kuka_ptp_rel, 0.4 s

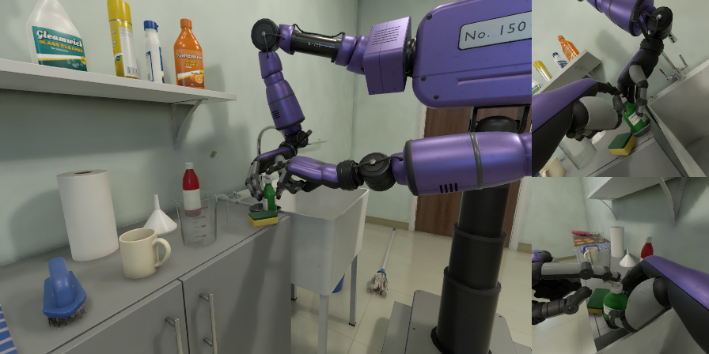R joints -48 122 -46 130 -56 -76 -147, 400 -689 943, 50 35 -79, 72 -68 15, 43, tips 26 47 217, 36 118 220, 7 115 219, -22 110 213, -48 113 191. L joints 58 -18 -101 65 20 1 41, 433 -593 948, 0 -66 -75, 0 75 -66, 0, tips 57 -136 166, 53 -205 206, 9 -70 112, -17 -66 103, -38 -65 95. Torso joints 607. Camera 1169 -153 1193, -80 -57 -19, -58 82 -2

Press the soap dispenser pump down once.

R: GRIP(28.5)
L: PTP_REL {A1 0.02, A2 -0.04, A3 -0.02, A4 -0.04, A5 0.00, A6 0.01, A7 0.05}
L: SET_index({index_x -1.4, index_y 9.3, index_z 1.8})
